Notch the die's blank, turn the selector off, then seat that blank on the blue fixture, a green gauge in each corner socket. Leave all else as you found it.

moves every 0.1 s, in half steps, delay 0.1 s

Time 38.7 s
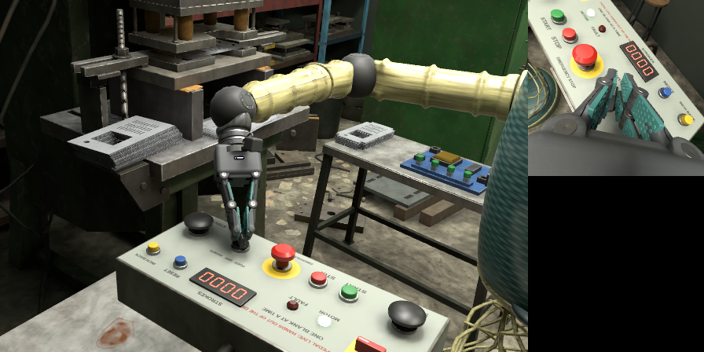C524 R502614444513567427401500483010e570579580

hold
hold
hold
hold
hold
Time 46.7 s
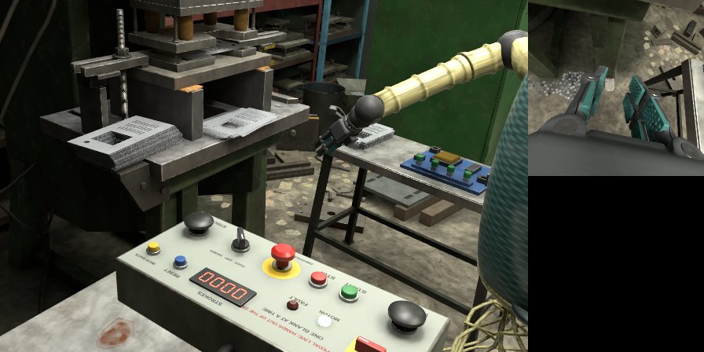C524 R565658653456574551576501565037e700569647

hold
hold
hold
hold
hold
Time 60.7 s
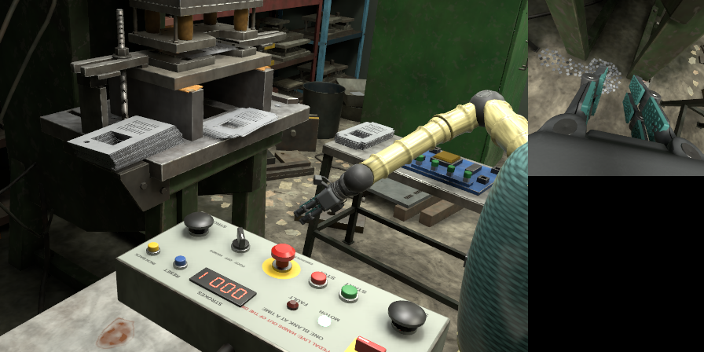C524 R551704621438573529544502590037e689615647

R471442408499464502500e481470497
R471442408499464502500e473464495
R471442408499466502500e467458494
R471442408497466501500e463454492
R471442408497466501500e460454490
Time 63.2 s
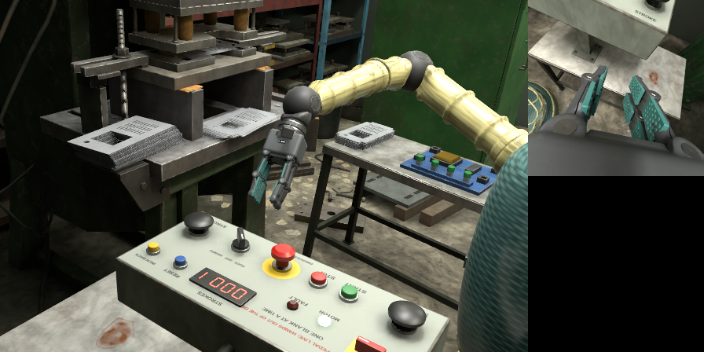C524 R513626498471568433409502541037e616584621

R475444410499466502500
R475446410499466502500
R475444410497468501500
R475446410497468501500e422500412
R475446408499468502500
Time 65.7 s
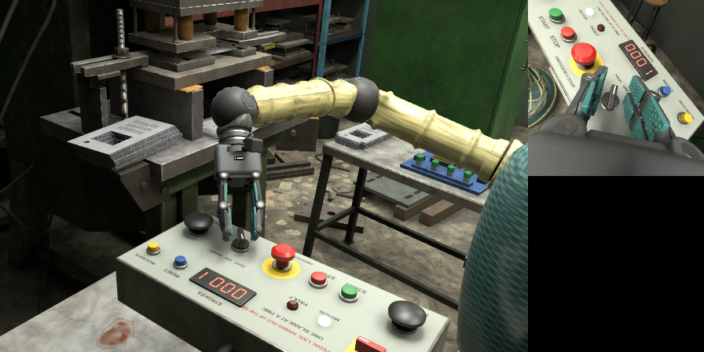C524 R502615444512567426401500484037e572594577

hold
hold
hold
hold
hold
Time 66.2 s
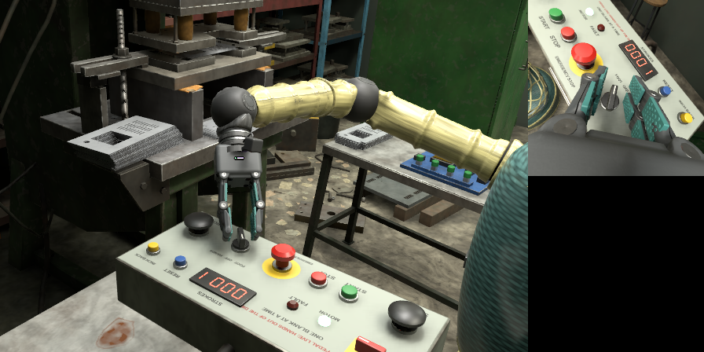C524 R502615444512567426401500484037e572594577

hold
hold
hold
hold
hold
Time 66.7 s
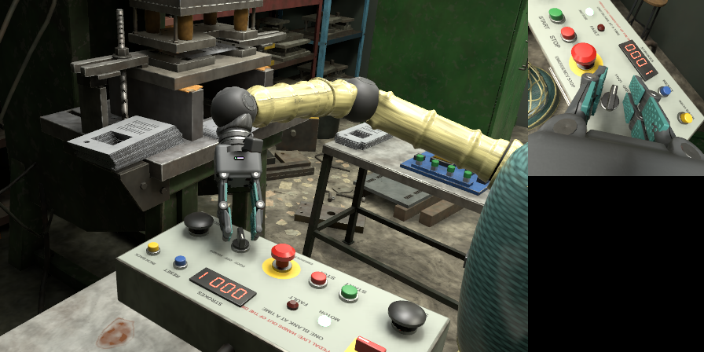C524 R502615444512567426401500484037e572594577

hold
hold
hold
hold
hold
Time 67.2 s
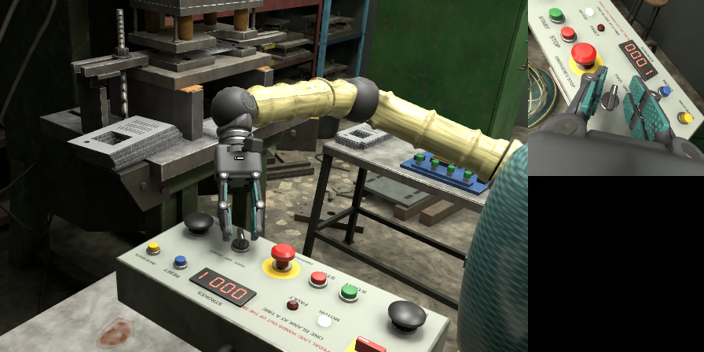C524 R502615444512567426401500484037e572594577

hold
hold
hold
hold
hold
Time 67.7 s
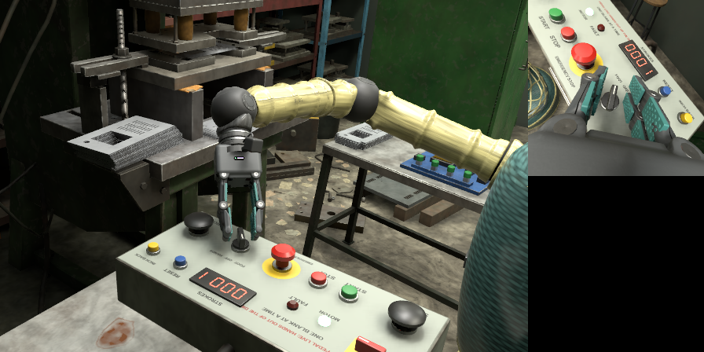C524 R502615444512567426401500484037e572594577

hold
hold
hold
hold
hold
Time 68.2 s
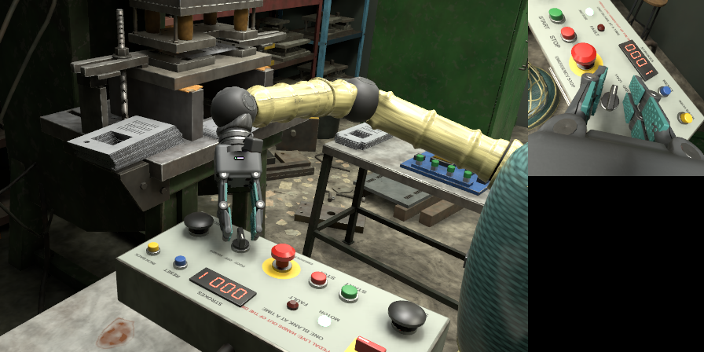C524 R502615444512567426401500484037e572594577

hold
hold
R500500500500500500463
hold
hold
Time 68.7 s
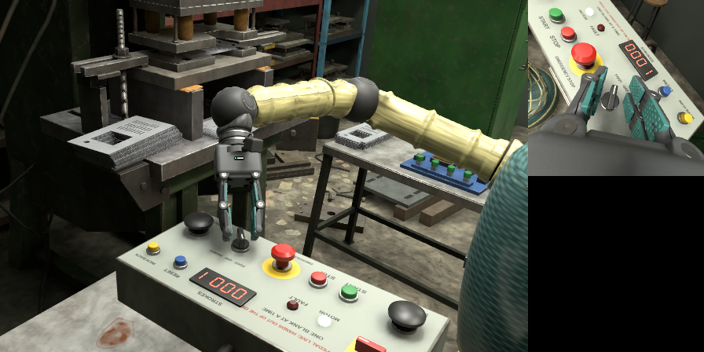C524 R502615444512567426401500484037e572594577

hold
R498498499
hold
R498498499500502500500
R499500497500514500500
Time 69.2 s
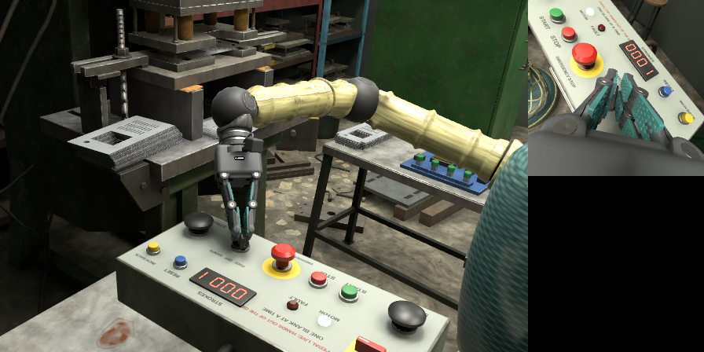C524 R502615444512567426401500484010e572594577

R499500497500526500500
R499500497500534500500
R499500497500534500500
R499500497500534500500
R497500496500534500500
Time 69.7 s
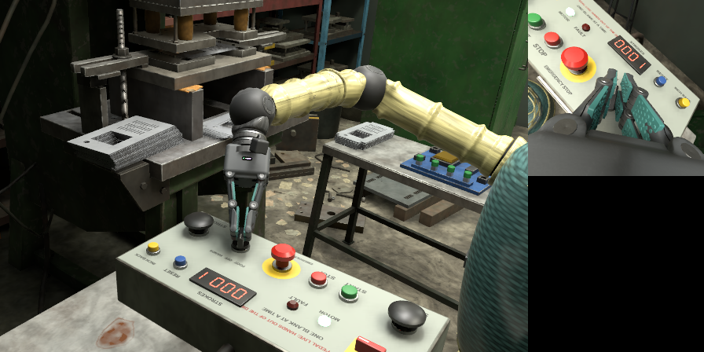C524 R502615444494566425400500507010e577586582

R497500496501534498500e535418498
R497500496501536498500
R497500496501536498500
R497500496503536499500
R497500496503534499500
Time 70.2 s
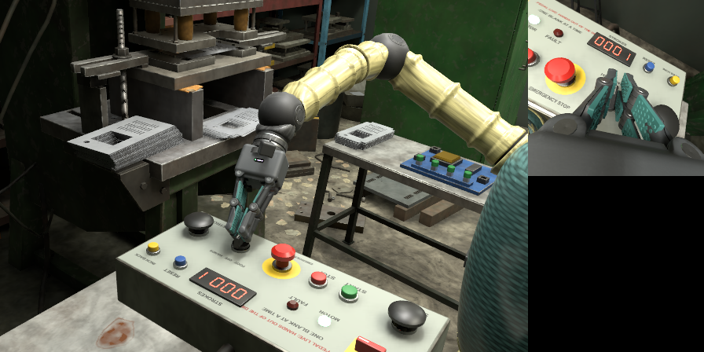C524 R501615444470566431408500540010e588564582

R497500496503534499500
R497500496503522499500
hold
R497500496501500498500
hold
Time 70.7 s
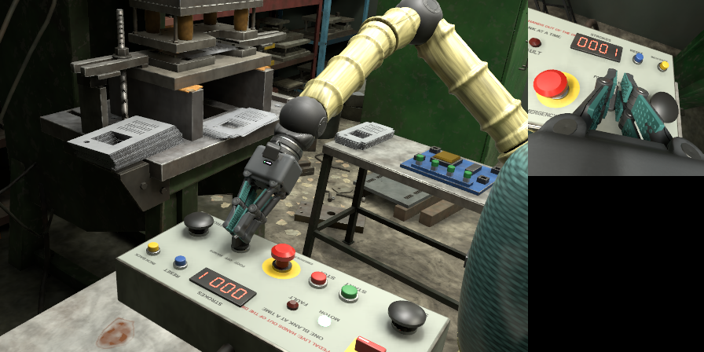C524 R501615444455566440420500560010e598541569

hold
hold
hold
hold
hold
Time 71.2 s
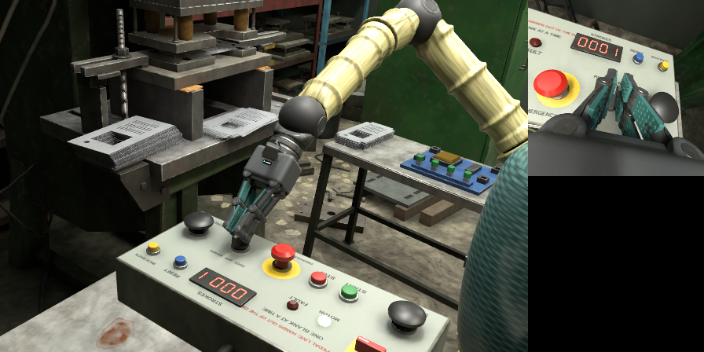C524 R501615444456567440420500560010e598541570

hold
hold
hold
hold
hold
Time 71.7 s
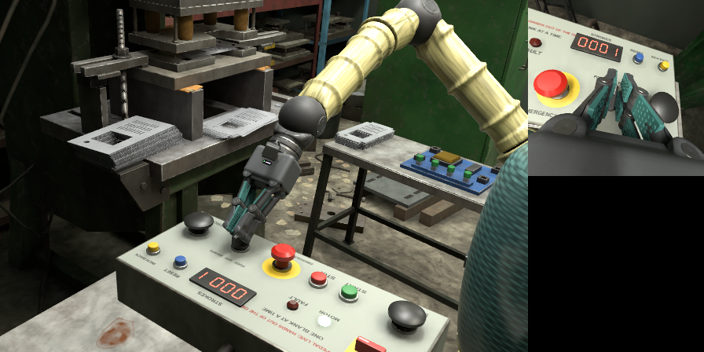C524 R501615444456567440420500560010e597541570

hold
R499500497500500500527
hold
hold
hold
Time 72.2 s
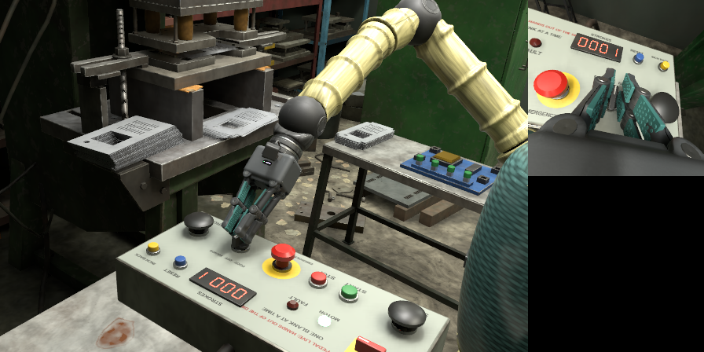C524 R501615444456567440420500560024e597541570

R500496500
R506472510
R517442524
R521428542502500501500e541484537
R516436551505502503500e547480536
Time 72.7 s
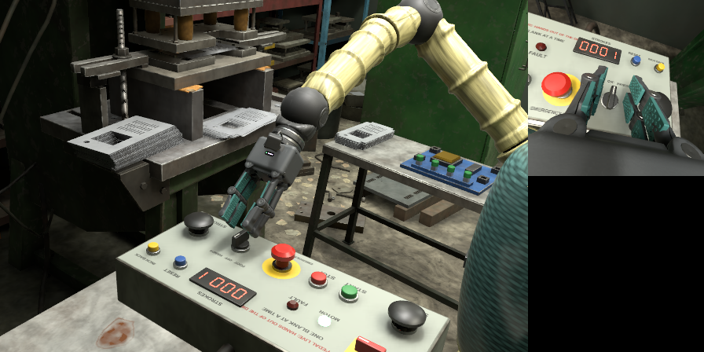C524 R503609446455567440420500560037e600541573

R508458567512504504500e548480534
R502476587515506506500
R499484597518508509500
R497490602520508510500
R496490604522508509500
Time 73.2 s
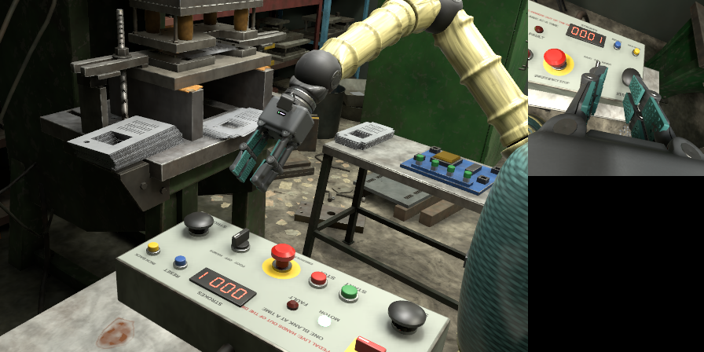C524 R505598467449570450423489563037e615534582

R494492607522510509500e560472515
R494492607522510509500e562470512
R496490604522510509500
R497492606522510509500
R497492605520510510500
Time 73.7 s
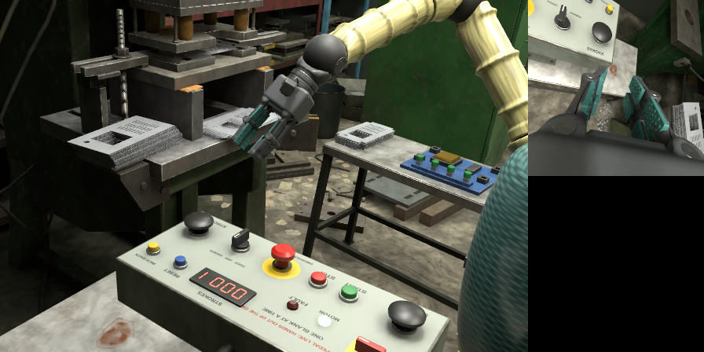C524 R504596496439573468430470565037e631528588

R495490605520510510500
R495490605522510509500
R494490607522510509500e546480502
R495490605522508509500
R497490606522508509500
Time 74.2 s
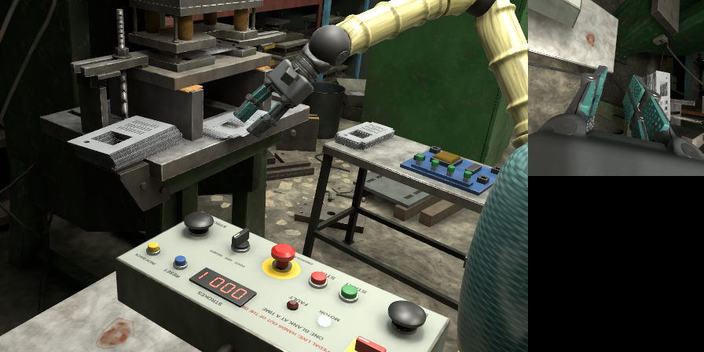C524 R503594524431571487439452563037e644525592

R497492606521510511500
R496490604521510511500
R496488604522510509500
R497490606522510509500
R497490606521510511500e527490496
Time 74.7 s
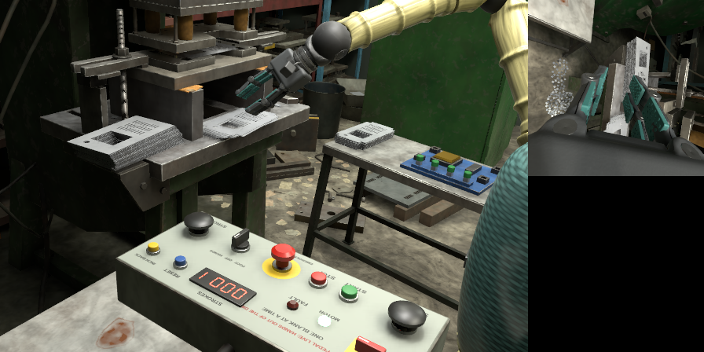C524 R503591554424565506449435556037e654523594

R495490605521510511500
R496490604521510511500
R497490606521510511500
R497488606522510509500
R496488604522510509500
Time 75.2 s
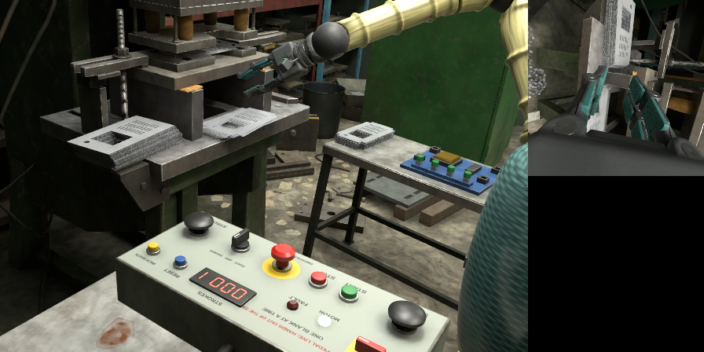C524 R502588583420554524460421546037e661523596

R496490604521510511500
R496492604520510510500
R495490605520510510500
R496488604521510511500
R497488606521510511500
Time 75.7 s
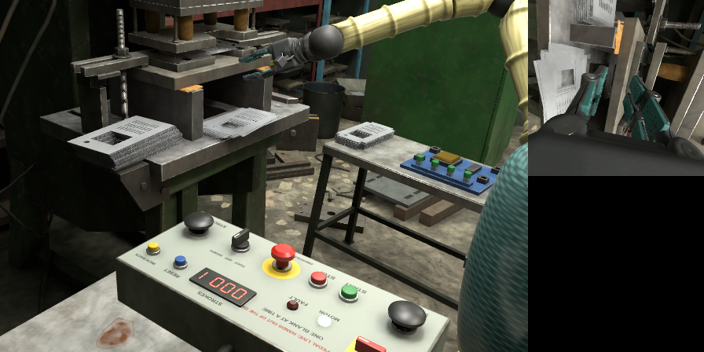C524 R501585614418540542472409531037e663528603

R497490606521510511500e502540544
R497490605521508511500e502544544
R498490603521508511500e501544541
R498488600521510511500e498542539
R497492566514508507500e497530528
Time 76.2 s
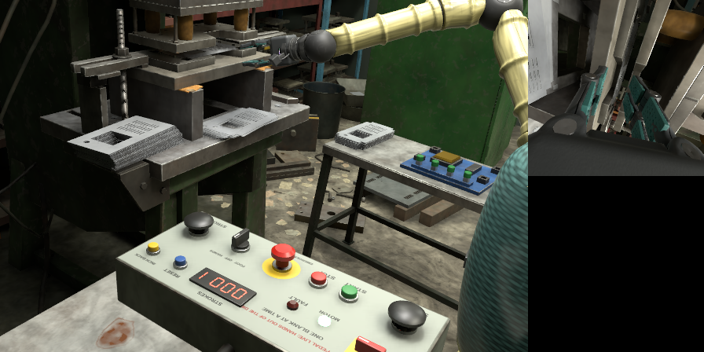C524 R501583641419524554482403516037e664537612

R499498524e499514511
R500496500
hold
hold
hold
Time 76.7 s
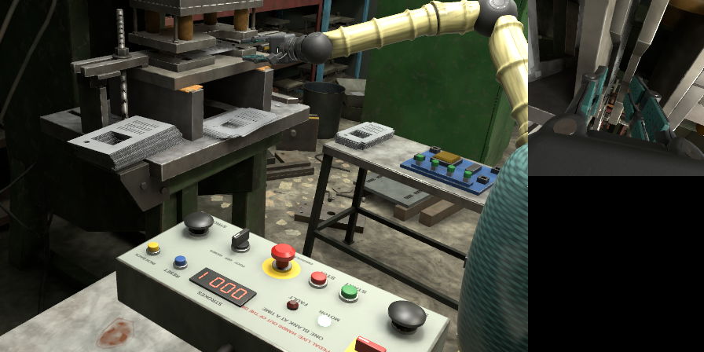C524 R501582650420518558485402510037e663541616

R499498497
R497498496
hold
hold
hold
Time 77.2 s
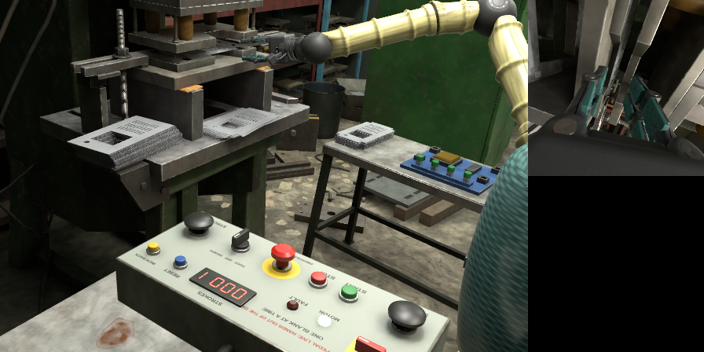C524 R500582649420518558485402510037e663541615

R501500498
hold
hold
hold
hold
